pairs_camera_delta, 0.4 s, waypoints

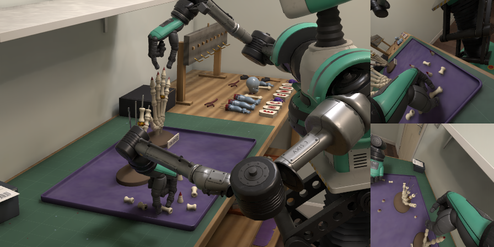R -65 -172 1624, -2 95 31, -92 10 -38, 11, tips 15 29 124, 15 65 125, 6 44 74, -10 40 66, -21 39 60. L -53 205 1383, -3 95 32, -55 25 -80, 13, tips 15 -27 124, 15 -66 126, 6 -44 74, -10 -41 66, -22 -39 60. Base. Camera 644, 3 -95 -31

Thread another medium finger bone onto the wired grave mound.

R: position x=+0 y=+0 z=+0 grip=-1 thumb thumb_x=+0 thumb_y=+0 thumb_z=+0 index index_x=+0 index_y=+0 index_z=+0 middle middle_x=+0 middle_y=+0 middle_z=+0 ring ring_x=+0 ring_y=+0 ring_z=+0 little little_x=+0 little_y=+0 little_z=+0 | L: position x=+0 y=+1 z=+0 rotation rx=-0.2 ry=-0.1 rz=-0.1 grip=-13 thumb thumb_x=+0 thumb_y=-9 thumb_z=+0 index index_x=+1 index_y=+11 index_z=+0 middle middle_x=+0 middle_y=+0 middle_z=-1 ring ring_x=+0 ring_y=+1 ring_z=+0 little little_x=+1 little_y=+0 little_z=+0 | base forward=+0 left=+0 turn_left=+0.0
